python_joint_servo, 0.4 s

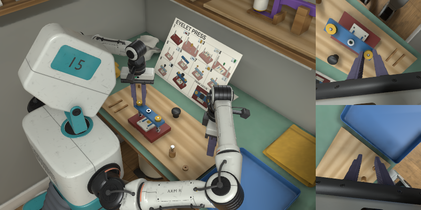R joints 122 51 -100 98 -68 101 -72, 440 -262 123, 0 1 -100, -87 -50 0, 38. L joints 111 31 -83 103 112 -102 -60, 397 107 120, 0 0 -100, -70 71 0, 26. Torso joints 229. Base. Camera -177 -689 1031, 47 55 -69, 76 -65 -1
right.servo_j([2.135, 0.887, -1.750, 1.718, -1.179, 1.771, -1.256])
right.gripper.move(0.038)
left.servo_j([1.944, 0.544, -1.453, 1.802, 1.958, -1.788, -1.041])
left.gripper.move(0.026)
torso.move(0.229)
base.move(0.000, 0.000, 0.000)

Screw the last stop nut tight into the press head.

right.servo_j([2.135, 0.889, -1.751, 1.721, -1.179, 1.770, -1.255])
left.servo_j([1.944, 0.541, -1.450, 1.809, 1.954, -1.789, -1.908])
left.gripper.move(0.000)
